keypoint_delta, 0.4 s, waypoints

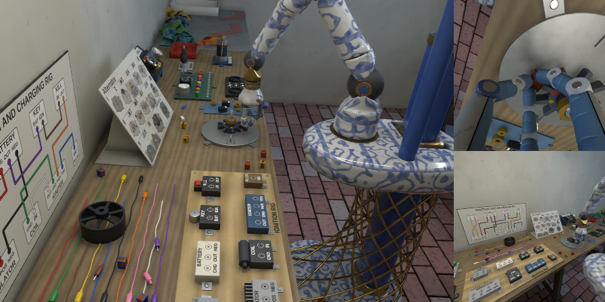R 122 692 1361, 1 100 4, -100 1 0, 11, tips 0 -5 145, 14 10 148, -16 9 148. Base. Camera 743, 3 52 86, 100 -5 0

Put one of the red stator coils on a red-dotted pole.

R491499501489501500511501500t500500500i490499496m510500496 B500500500
